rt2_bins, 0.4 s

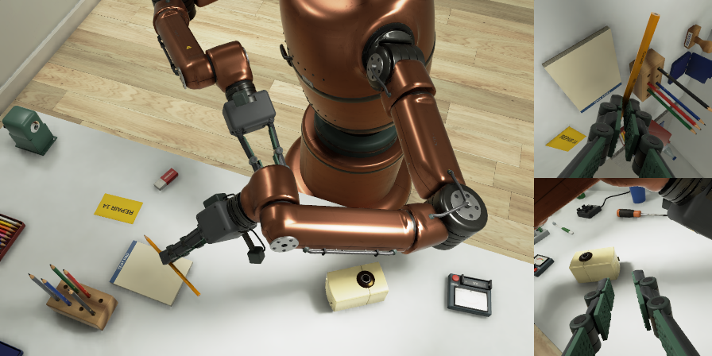R 486 394 167, 2 90 -44, 100 -1 0, 26. L 728 433 120, 76 -18 -63, 65 24 72, 6. Camera 700 876 993, -20 -51 -84, -91 41 -2

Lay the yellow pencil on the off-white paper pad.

0 128 128 128 128 128 128 207 154 112 117 96 167 157 255
